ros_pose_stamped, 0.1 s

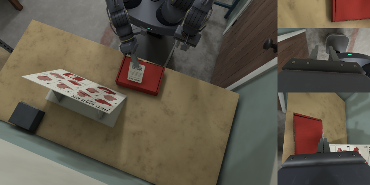R 507 138 186, 44 57 -69, 78 14 62, 0. L 322 300 186, 0 0 -100, 0 -100 0, 36. Base. Camera 839 305 1049, -23 -11 -97, -44 90 1
right_pose: {position: {x: 0.5075, y: 0.1378, z: 0.1856}, orientation: {x: 0.526, y: 0.753, z: 0.395, w: 0.019}}
right_gripper: {position: 0.0004}
left_pose: {position: {x: 0.3220, y: 0.3005, z: 0.1858}, orientation: {x: -1.000, y: -0.001, z: -0.001, w: 0.000}}
left_gripper: {position: 0.0359}
base: {forward: 0.0000, left: 0.0000, turn_left: 0.000}

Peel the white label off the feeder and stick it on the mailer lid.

right_pose: {position: {x: 0.5075, y: 0.1381, z: 0.1797}, orientation: {x: 0.525, y: 0.753, z: 0.396, w: 0.019}}
right_gripper: {position: 0.0026}
left_pose: {position: {x: 0.3218, y: 0.3002, z: 0.1859}, orientation: {x: -1.000, y: -0.001, z: 0.000, w: 0.001}}
base: {forward: 0.0001, left: 0.0000, turn_left: 0.000}
